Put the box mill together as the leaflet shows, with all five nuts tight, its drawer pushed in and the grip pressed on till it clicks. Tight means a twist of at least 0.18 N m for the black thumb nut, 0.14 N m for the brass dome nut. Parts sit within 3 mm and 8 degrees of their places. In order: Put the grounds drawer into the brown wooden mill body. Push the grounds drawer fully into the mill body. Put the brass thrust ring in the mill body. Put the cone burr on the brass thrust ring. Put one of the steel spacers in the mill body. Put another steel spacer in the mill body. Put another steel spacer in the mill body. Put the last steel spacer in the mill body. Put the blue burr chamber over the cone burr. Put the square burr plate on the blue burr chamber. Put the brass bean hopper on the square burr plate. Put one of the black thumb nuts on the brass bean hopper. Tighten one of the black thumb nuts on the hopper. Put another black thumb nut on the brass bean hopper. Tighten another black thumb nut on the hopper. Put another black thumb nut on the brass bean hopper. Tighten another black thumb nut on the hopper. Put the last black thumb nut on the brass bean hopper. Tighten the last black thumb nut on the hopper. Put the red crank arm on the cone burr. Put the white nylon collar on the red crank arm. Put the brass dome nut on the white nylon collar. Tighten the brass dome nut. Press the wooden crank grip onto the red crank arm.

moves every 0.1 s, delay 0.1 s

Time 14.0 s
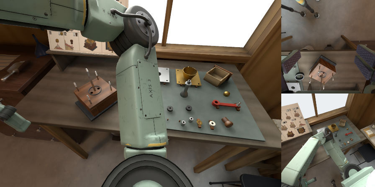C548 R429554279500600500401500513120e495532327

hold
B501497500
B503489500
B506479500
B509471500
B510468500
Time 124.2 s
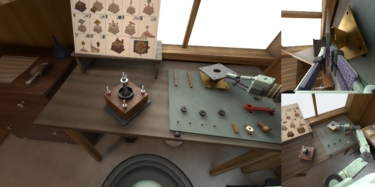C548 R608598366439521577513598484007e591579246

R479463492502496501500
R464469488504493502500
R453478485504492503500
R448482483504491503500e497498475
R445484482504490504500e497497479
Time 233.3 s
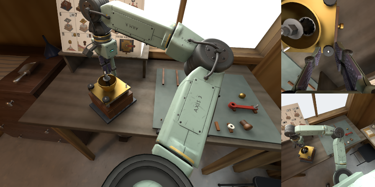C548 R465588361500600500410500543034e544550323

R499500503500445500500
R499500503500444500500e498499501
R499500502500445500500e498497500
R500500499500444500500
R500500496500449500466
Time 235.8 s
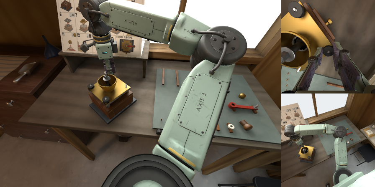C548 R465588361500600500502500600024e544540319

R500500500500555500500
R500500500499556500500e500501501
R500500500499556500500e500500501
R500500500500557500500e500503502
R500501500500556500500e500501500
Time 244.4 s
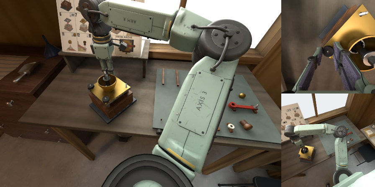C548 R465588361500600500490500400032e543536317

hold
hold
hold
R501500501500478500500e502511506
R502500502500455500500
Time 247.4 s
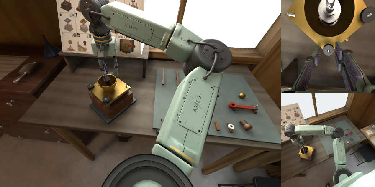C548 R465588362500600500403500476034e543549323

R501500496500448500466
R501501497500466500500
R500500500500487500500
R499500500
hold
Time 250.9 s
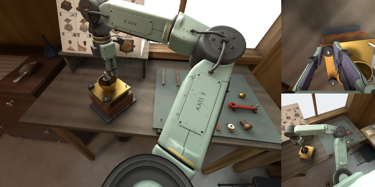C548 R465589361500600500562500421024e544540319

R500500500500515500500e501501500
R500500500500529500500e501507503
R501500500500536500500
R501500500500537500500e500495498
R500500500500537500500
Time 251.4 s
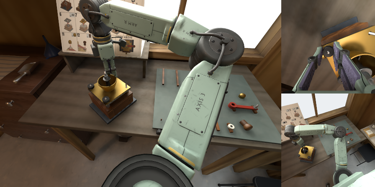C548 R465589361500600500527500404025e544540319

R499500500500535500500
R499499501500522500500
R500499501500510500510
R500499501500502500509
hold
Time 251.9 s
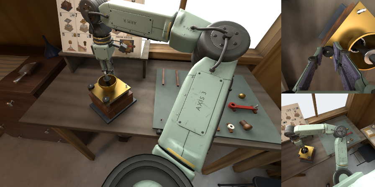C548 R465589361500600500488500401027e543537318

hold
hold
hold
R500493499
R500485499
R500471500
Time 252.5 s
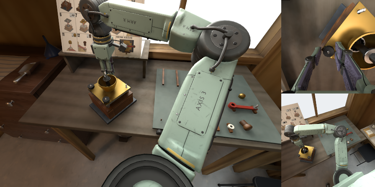C548 R465587361500600500488500401034e543536317

R500460500
R500454500
R500456500e490486495
R500465500
R500479500500500500500
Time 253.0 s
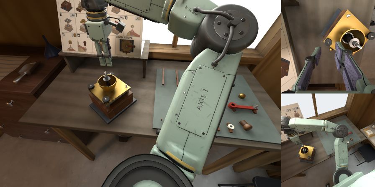C548 R465566361500600500488500401034e538528314

R500490500
hold
hold
hold
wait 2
B497496500
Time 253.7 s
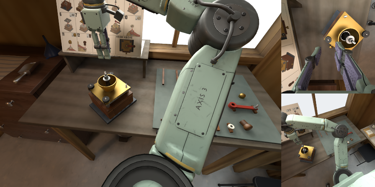C548 R465562361500600500488500401034e538527314

B492490500
B487482500
B482474500
B477468500
B474464500
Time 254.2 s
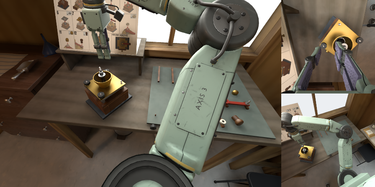C548 R465562361500600500488500401034e538527314

B472461499
B470459500
B470460500
B472462500
B475465499
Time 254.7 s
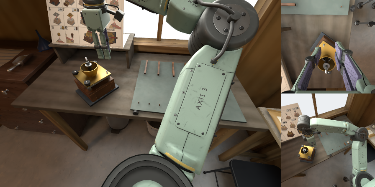C548 R465562361500600500488500401034e537527314

B478468500
B482475500
B487482500
B493490500
hold
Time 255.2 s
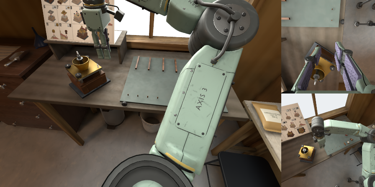C548 R465562361500600500488500401034e537527314

hold
hold
hold
hold
R502504497500494499509
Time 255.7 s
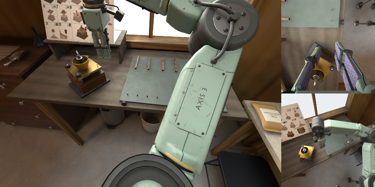C548 R465562361500600500488500401034e537527314

R504510493500488497500
R507519488500479495500
R508526484500472494500
R509529482501469493500
R510529482502468493500
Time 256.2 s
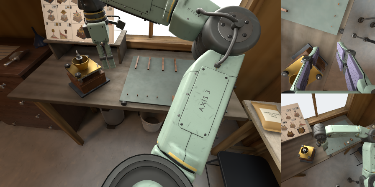C548 R468573355509600502527500404043e542532314

R510528482503468494500e516517501
R510529482503468494500
R509529483504469495500
R509529483504469495500
R509528482505469495500
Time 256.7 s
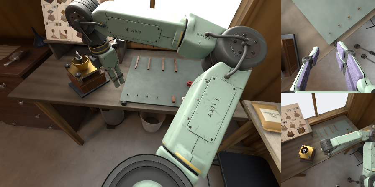C548 R474588345514598517576500435043e552541313

R508528482505469496500
R509529482506468497500e524526491
R508528484506469498500e526529489
R507529488505474499500e523528489
R506527493504481499500e518523490
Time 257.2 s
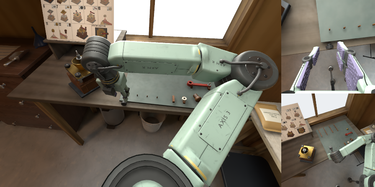C548 R478603337505594533599500484043e564553308

R503517497502490500500e510515494
hold
hold
hold
R500505499501502500500
R500511499503504500500
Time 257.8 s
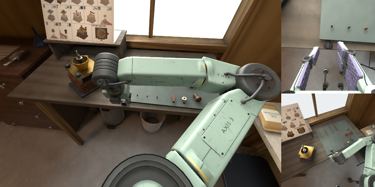C548 R478608336502594535600500493043e567557307

R500514501502504499500
R501514503
R501513504
R500511504
hold
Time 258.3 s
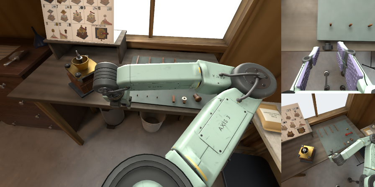C548 R479615337505593537599500488043e566559308

hold
R500500500
hold
R500500500500500500460
R500500500500500500460
R500500500500500500460
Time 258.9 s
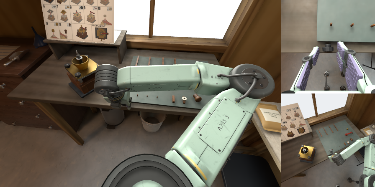C548 R479615338505593537599500489039e566559308

hold
hold
hold
hold
hold
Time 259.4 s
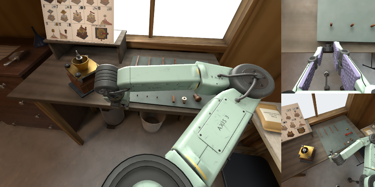C548 R479615338505593537599500489024e566559309

hold
hold
R496486507492506501500
R491471515484512503500
R485465520477516505500
R483467522474518507500
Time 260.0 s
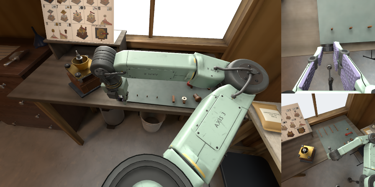C548 R475606343505598517597500474024e560556313

R482469524474519509500e475492518
R482469525475519511500e477489514
R482469526475519512500e479496514
R481472526476519514500
R480477528478519516500
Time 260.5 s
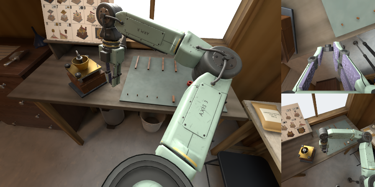C548 R466590355483595472583498444024e548554322

R478480531479520518500
R478484532480520519500
R476487534481520521500
R476490535483519522500
R476492535485519522500
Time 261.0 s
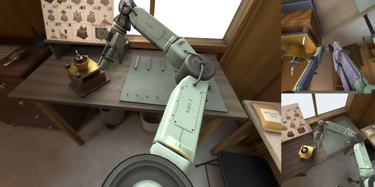C548 R454581372441567455559498419024e540566329

R481499529489516519500
R486506520493511514500
R493506510497506507500
hold
hold
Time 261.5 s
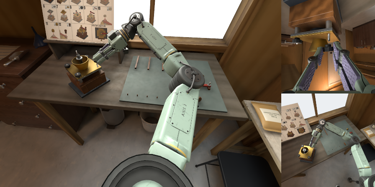C548 R448582382422547460545498411024e539576330

R500501500500500500500
hold
R500502499498500502500
R500503499496500503500
R501505499494500504500
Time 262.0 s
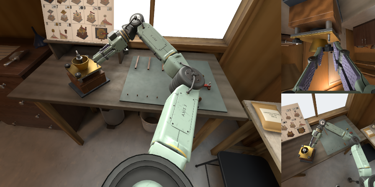C548 R448583381421545459545497411024e539578330

R500506499495500504500
R500507499497500503500
R500506499
R500506500
hold
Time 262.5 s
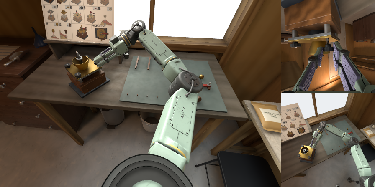C548 R448586381419539456545494411024e539582330

hold
hold
R501503500
R501506500500500500510
hold
R500502500
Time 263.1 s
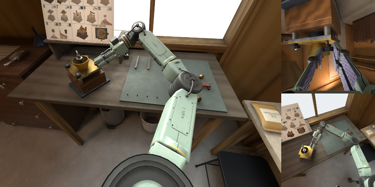C548 R448587381419539456545494411027e540582330

hold
hold
hold
R500500500502501495500
R499499500505501488500
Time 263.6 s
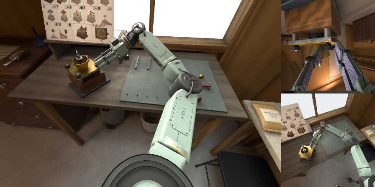C548 R448588381420541457545494411034e540581330

R498498499509502480500
R497498498512503473500
R498498498513503470500
R498498498514503469500
R498500499514503470500
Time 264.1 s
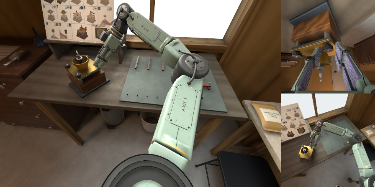C548 R447587380447580473538493408034e536558330

R497500499515502470500
R497500499514501471500e469462497
R497500498514501472500e468476501
R497500499512501477500
R498500499508500483500
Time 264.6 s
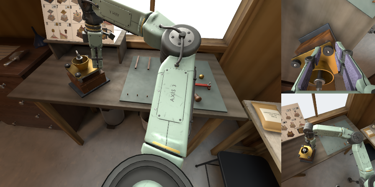C548 R445587380492600497533499406034e521541329

R500500500504500491500
R500500500
hold
hold
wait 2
R499501500500478500500
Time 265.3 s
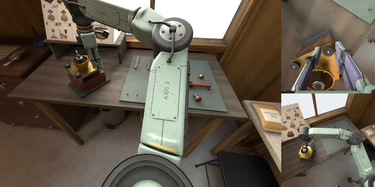C548 R445587380500600500533500406034e518539328

R499501499500456500500
R499501499500446500500
R499500499500446500500
R499500499500445500500
R500500500500445500500
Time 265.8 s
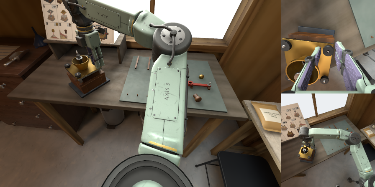C548 R444587379500600500590500457034e519544330

R501501500500445500500
R501501500500446500500
R500500500500446500500
R500500500500446500500e500512504
R500500500500447500500
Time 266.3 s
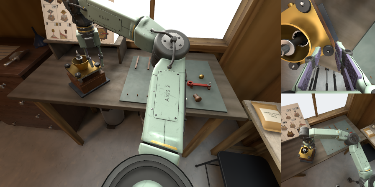C548 R445587379500600500585500552034e519549332

R501501500500445500500
R501500500500446500500
R502500500500446500500e502496498
R503501501500445500500
R504500502500445500500
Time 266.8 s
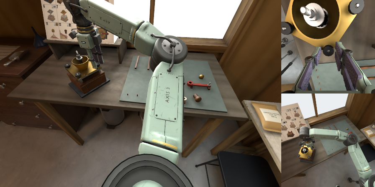C548 R446587379500600500494500600034e519550333

R502500502500446500500
R500500502500445500500e500498499
R498501501500446500500e499493498
R498500501500445500500
R498500499500445500500
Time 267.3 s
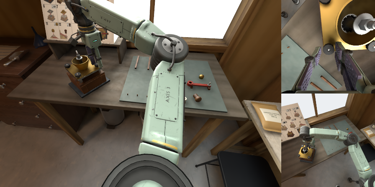C548 R446588380500600500419500558034e519550333

R499500498500446500500
R500500498500446500500e502496498
R500500498500447500500
R499500499500445500500
R498501501500448500466
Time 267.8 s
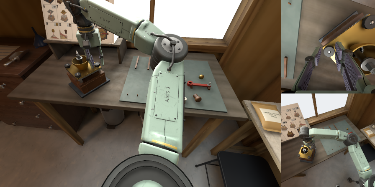C548 R445588379500600500406500465034e519551333

R498501502500468500500
R499500500500487500500
hold
hold
hold
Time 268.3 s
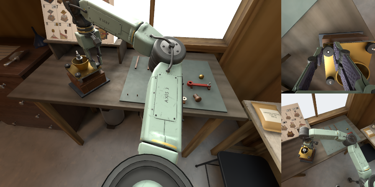C548 R445588379500600500427500432025e518552333

R500500500500504500500
R500500500500523500500
R500500500500543500500
R500500500500554500500
R500500500500556500500
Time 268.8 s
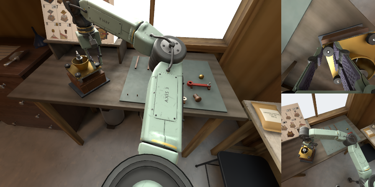C548 R445588380500600500406500467024e518551333

R500500500500555500500
R500500500500556500500
R500500500500556500500
R500500500500556500500
R500500500500556500500e500487495
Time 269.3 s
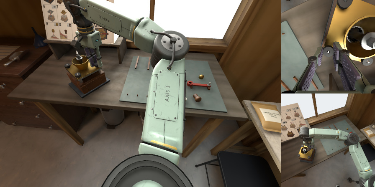C548 R445588379500600500422500563024e519546331

R499500500500555500500
R499500500500555500500
R499500500500555500500
R499500500500556499500
R499500500500557499500e498499500
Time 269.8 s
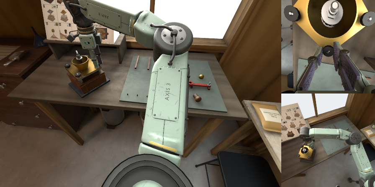C548 R445588379499600500511500599024e519540329

R499500500500557500500
R499500500500557501500e500499500
R499500500500556500500e500502501
R500500500500556500500
R500500500500556500500e500501500
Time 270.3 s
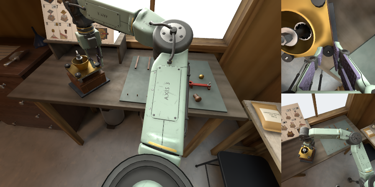C548 R445588379500600500591500542024e519540329

R500500500500556500500e500503501
R500500500500557500500
R500500500500555500500e499499500
R500500500500557500500e500502501
R500500500500556500500
